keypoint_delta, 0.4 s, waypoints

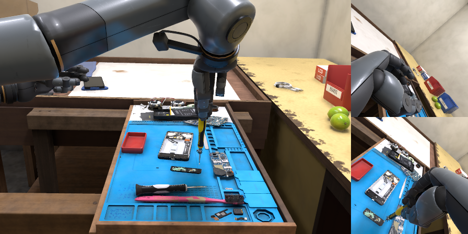R 59 213 597, 1 100 8, 7 -8 99, 3, tips 17 35 123, 24 56 125, 6 54 124, -14 43 56. L -221 193 743, 100 2 -5, -6 5 -100, 43, tips 17 -17 124, 26 -76 125, 6 -76 125, -13 -40 67. Camera 353, 1 36 93, 100 -3 0

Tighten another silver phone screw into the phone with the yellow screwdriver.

R482501541500500504499500495t502511496i500493497m500496498r500500500 L500500500t500500500i500500500m500500500r500500500
